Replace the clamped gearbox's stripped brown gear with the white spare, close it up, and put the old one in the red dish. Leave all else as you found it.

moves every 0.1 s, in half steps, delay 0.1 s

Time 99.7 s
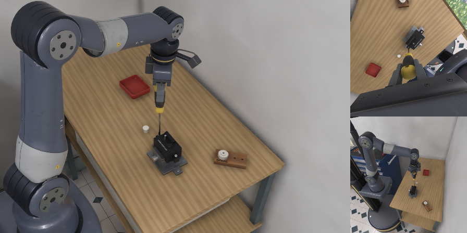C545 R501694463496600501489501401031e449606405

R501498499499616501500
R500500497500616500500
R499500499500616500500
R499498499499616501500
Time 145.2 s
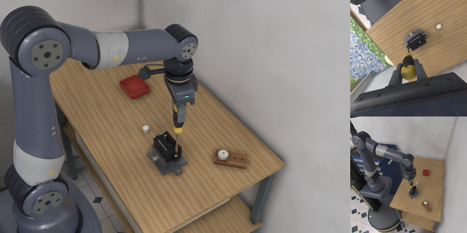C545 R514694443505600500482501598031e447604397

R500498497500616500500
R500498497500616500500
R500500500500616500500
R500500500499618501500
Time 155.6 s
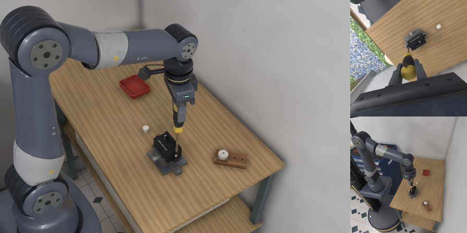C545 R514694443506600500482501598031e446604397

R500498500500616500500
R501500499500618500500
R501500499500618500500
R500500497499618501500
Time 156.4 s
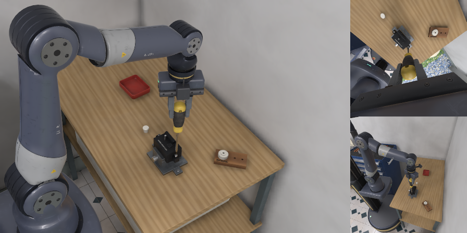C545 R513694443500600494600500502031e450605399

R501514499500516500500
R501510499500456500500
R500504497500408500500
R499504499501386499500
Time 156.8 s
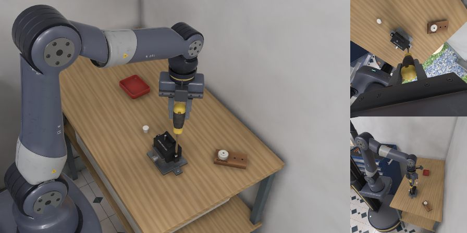C545 R514695443500600495599501515031e450605400

R499504499500382500500
R500504500500382500500
R500504497500382500500
R500504497500380500500
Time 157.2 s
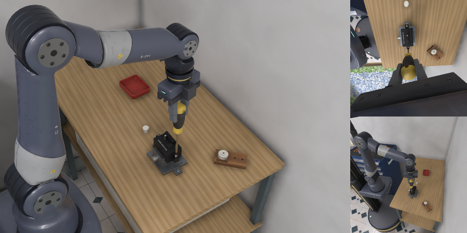C545 R513695443504600496561500579031e449605399

R500504497500380500500
R500504500500380500500
R499504499500382500500
R499504499501380499500
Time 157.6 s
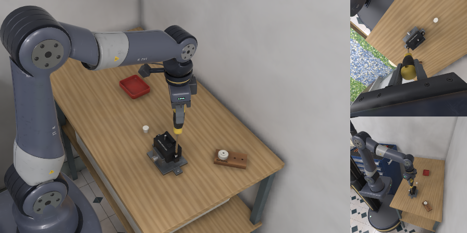C545 R513695443505600501478500598031e447605397

R500504497501382499500
R501504499500380500500
R500504500500382500500
R500504500500380500500
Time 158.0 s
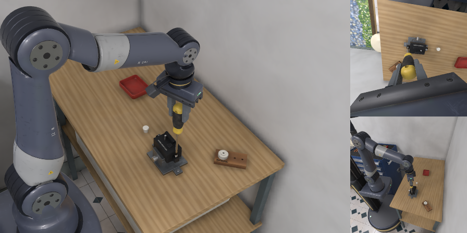C545 R513695443503600505411500546031e447604396

R499504499501382499500
R499504499501382499500
R499504499501382499500
R500504500500382500500
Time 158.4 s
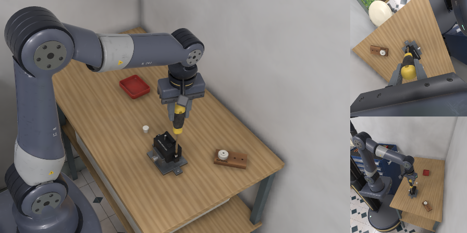C545 R513695443498600506408501462031e448605397

R501504499500380500500
R501504499501380499500
R500504497501390499500
R500504500500430500500
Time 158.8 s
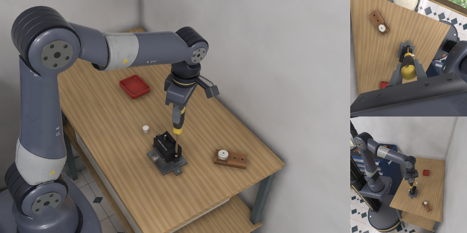C545 R513695443495600502469501405031e451605398

R500504500500472500500
hold
hold
R499490499
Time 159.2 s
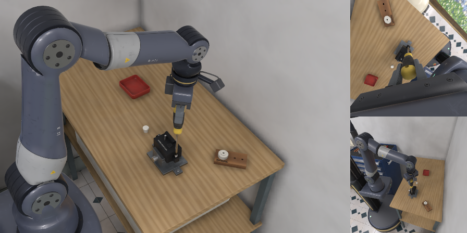C545 R513695443494600501490500401031e451606399

R500476503500498497500
R500468524499498483500
R504476552498498469500
R513496582497498459500
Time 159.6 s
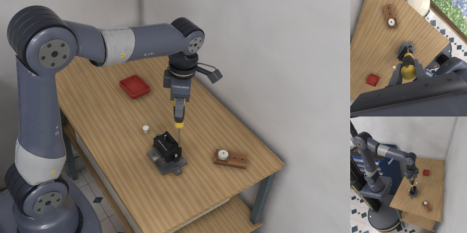C545 R514691447502600500491500400031e449605398

R525520601498496455500
R532538605499496453500
R535550599499496453500
R536560595499496456500
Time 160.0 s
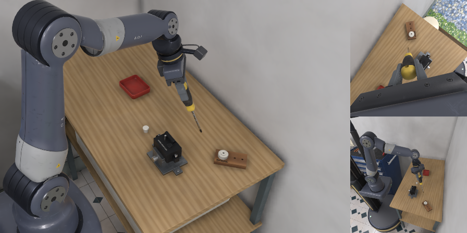C545 R519695468535594498493501400031e449607407

R536568592499496459500
R532574581498496460500
R529576569498496463500
R517570547499498472500
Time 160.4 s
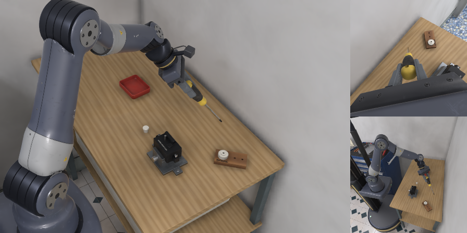C545 R527711487561579498496500400031e455615425

R507560525499498480500
R503544508501500490500
R501532499501500496500
R501516496
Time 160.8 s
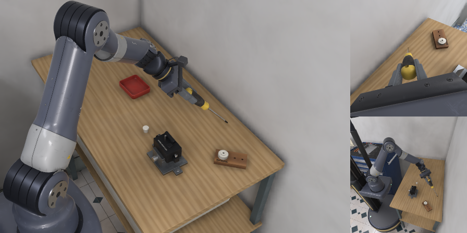C545 R528722493570571498497500400031e458623438

hold
hold
hold
R500502497500500500507
R497510497
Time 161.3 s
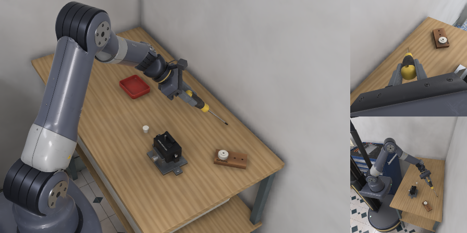C545 R528724492571571498498500400031e458624439

R489522498
R477532498
R470546497
R466558496
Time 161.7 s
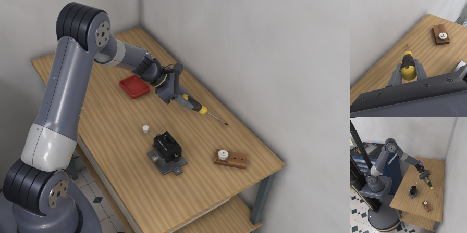C545 R525729493571570498498500400032e458626441

R467564497
R474562498
R481556497
R487546496
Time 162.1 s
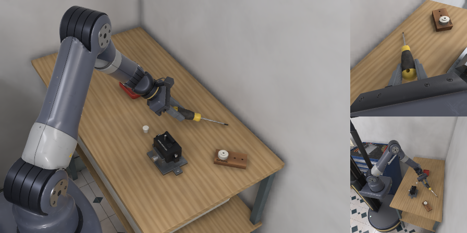C545 R519743493571570498498500400032e457632448

R494532497
R497522497
R497512497500500503500
R500502497
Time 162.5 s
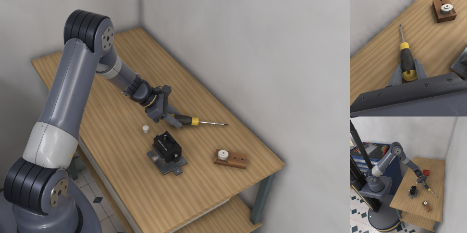C545 R518749492571570498498500400032e458636452

hold
hold
R500498497500500500517
hold
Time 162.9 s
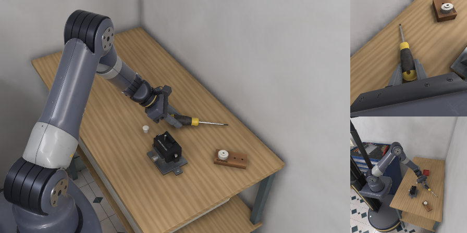C545 R518750492571571498498500400035e458636452

hold
hold
hold
hold
R493482499
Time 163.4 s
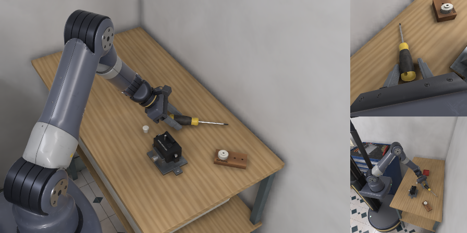C545 R518749492571571498498500400049e458636452

R484462499
R479448497
R477438493498500496540
R475422472494498486540
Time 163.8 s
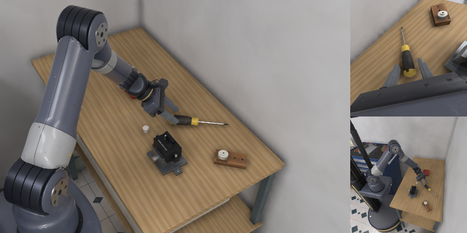C545 R514741492571570498498500400049e455632449

R471408449490496478538
R468412425492492474500
R469426410493486475500
R471440401496476483500
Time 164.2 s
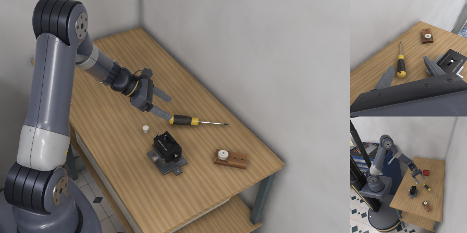C545 R507723480582558498502494400084e447620438

R474454398498466496500
R476474395499458513500
R479496400497452527500
R486522420496454534500
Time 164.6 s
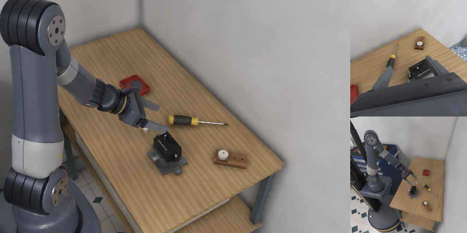C545 R501715459578560520530494405090e441607413

R492542444496462534500
R497544470496476526500
R501532490496488513500
R501516499497496506500
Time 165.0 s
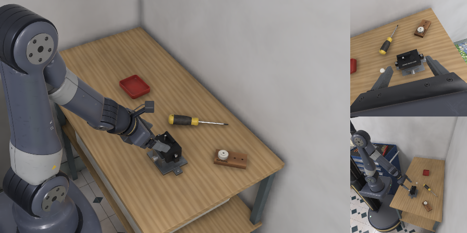C545 R500723448556575535553500415090e442604398

hold
R500500500
hold
R501502501
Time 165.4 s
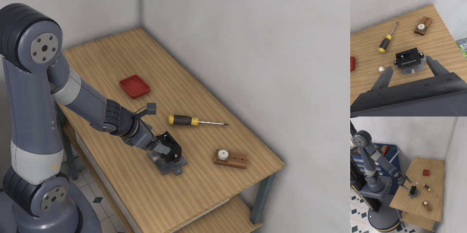C545 R499724448555576535553500415090e442604399

R503508503
R503516506
R505524510501498499500
R508530510
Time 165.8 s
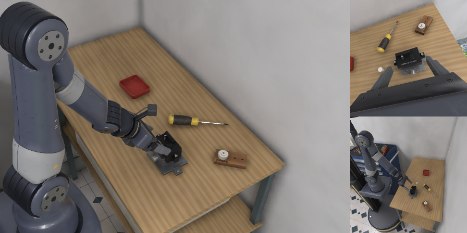C545 R500727449555576535553500415090e445605402

R509532508
R510534507
R509528505
R507520504
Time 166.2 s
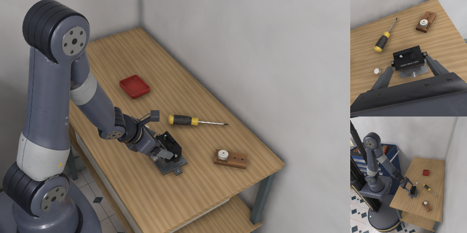C545 R502734451555575535554500416090e452608411

hold
R501502499
hold
R500500497500500500495
hold
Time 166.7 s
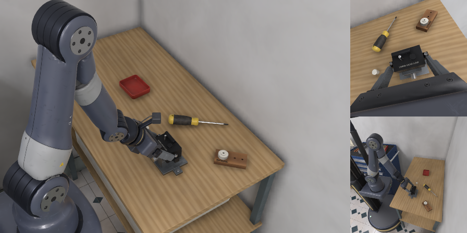C545 R503736452556575535554500416090e455610414

R500500500500500500495
hold
R500498500500500500495
hold
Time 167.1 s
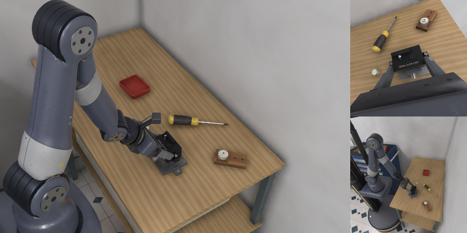C545 R503736452556575535554500416080e455610414

R499498499500500500495
hold
R501500499500500500495
R501500499
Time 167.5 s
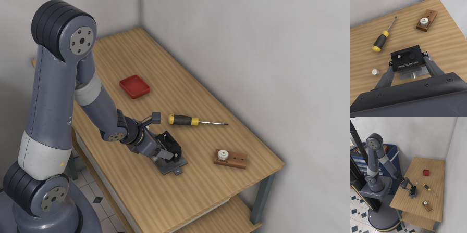C545 R503736452556575535554500416078e455610414

hold
hold
hold
R500488500
R501478499
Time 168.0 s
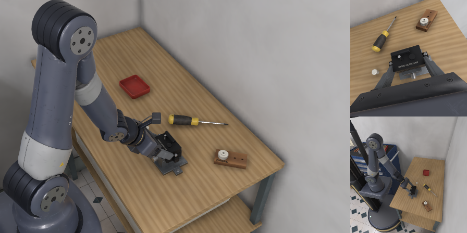C545 R503736452556575535554500416078e455610414

R500466497
R500458497
R500458500
R500464500
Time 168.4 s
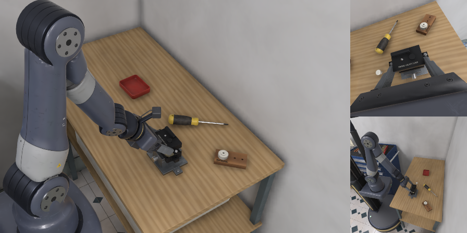C545 R503729452556575535554500416078e449607407

R497468500
R493472502500502494500
R474478511501508484500
R451488521500514476500
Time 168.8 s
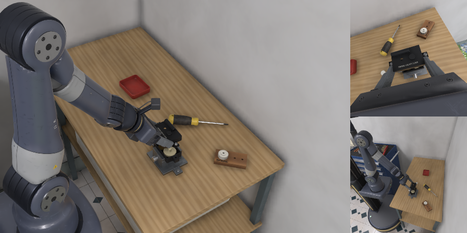C545 R502722452557574535553499415078e443604400

R428510532502512474500
R411536541505506477500
R406558544505496494500
R409574544504488514500
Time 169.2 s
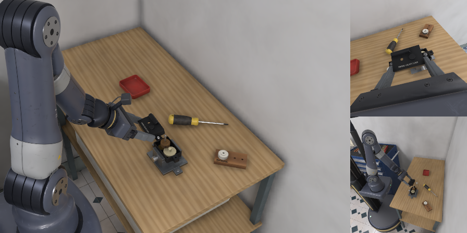C545 R488724459572563531545492411078e439607414

R428582535499484528500
R449584524493484531500
R472570513495490523500
R492550503
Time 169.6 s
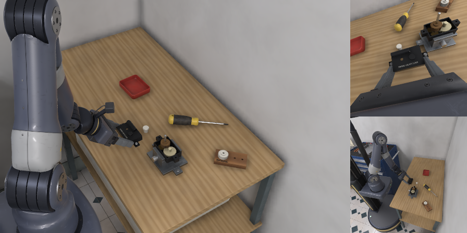C545 R471743467556574536555499417078e437617435

R499532499
R501518499
R501508499
hold
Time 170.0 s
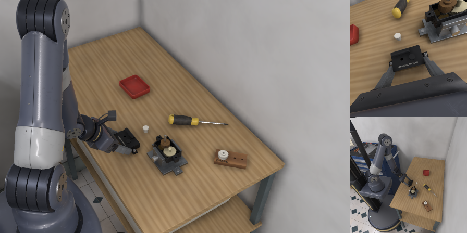C545 R471750467555575537555500417078e437621441

hold
R500500497500500500512
hold
hold
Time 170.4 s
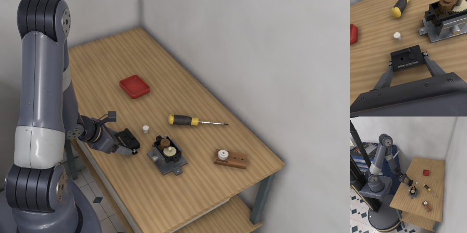C545 R471750467555575536555500417086e437621441

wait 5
R501500501
hold
hold
R497482494
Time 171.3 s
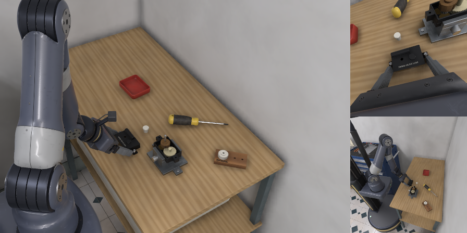C545 R471750467555575537556500417090e437621441

R490464491
R488450486501504499500
R495442485503512497495
R523428483505534491500
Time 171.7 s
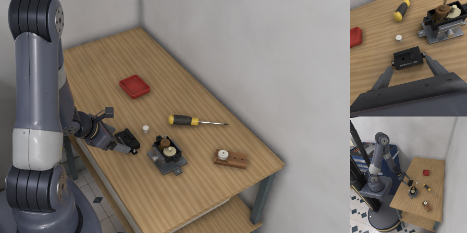C545 R469742466556575536554500416089e434614429

R554420479508554485495
R580426478507566490500
R594434477503572497495
R601454478499570507500
